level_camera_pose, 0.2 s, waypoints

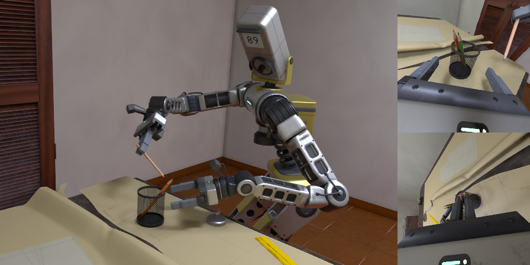R -155 375 1185, -17 54 -83, -61 60 52, 6. L -38 480 1085, -97 24 -7, -7 0 100, 110. Camera 562, 2 25 97, 100 -7 0
R461594546483554417439560552006 L490620521403524493493500600110

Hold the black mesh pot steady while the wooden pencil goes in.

R463591543480549415428551547004 L490620521403524494493500600110
